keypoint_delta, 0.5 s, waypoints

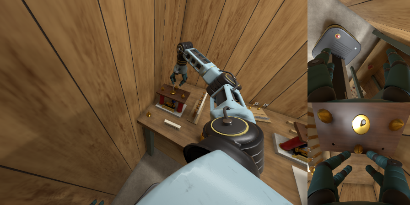R 170 412 614, -1 100 0, -90 -1 44, 32, tips 19 -24 131, 19 24 131, -19 23 131, -19 -23 131. L -254 665 -57, 21 92 33, 4 -34 94, 112, tips 19 66 131, 19 -66 131, -19 -66 131, -19 66 131. Base. Head -42 45. Camera 1375, 0 71 71, 100 0 0

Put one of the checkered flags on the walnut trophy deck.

R499470500507499499499500502t500500500i500501500m500500500r500500500 L501500500 B500500500
